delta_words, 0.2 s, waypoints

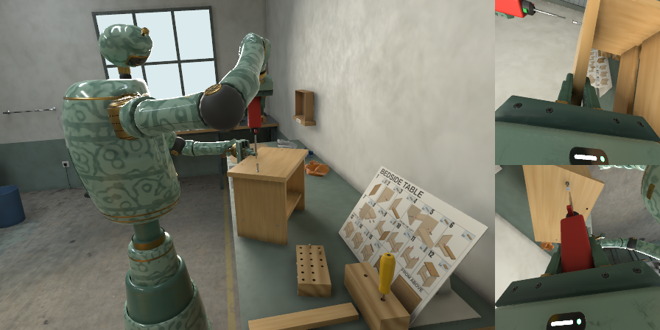R 12 132 930, -6 87 49, -99 -1 -10, 42. L 6 352 1122, 51 0 -86, 0 100 0, 18. Base. Camera 1443, -2 32 95, 100 7 0

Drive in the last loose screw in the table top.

R right 3 down 11 near 3 close 10 L right 0 tipaway 0 close 18 B500500500
